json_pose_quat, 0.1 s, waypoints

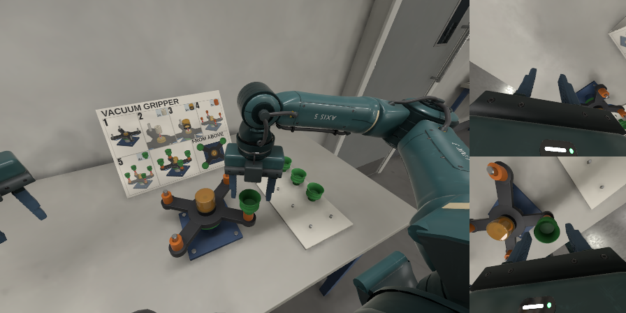R 353 -190 173, 0 0 -100, -51 -86 0, 68. L 440 233 203, 0 0 -100, 50 -87 0, 44. Base. Camera 109 -36 494, 73 -33 -60, -42 -91 0
{"right": {"position": [0.353, -0.190, 0.173], "rotation": [0.001, -0.964, 0.264, 0.002], "gripper": 0.068}, "left": {"position": [0.440, 0.233, 0.203], "rotation": [0.001, -0.966, -0.258, 0.000], "gripper": 0.044}, "base": [0.000, 0.000, 0.000]}

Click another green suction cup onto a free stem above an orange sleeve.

{"right": {"position": [0.356, -0.213, 0.208], "rotation": [-0.002, -0.963, 0.270, 0.003]}, "left": {"rotation": [0.003, -0.966, -0.257, 0.000]}}
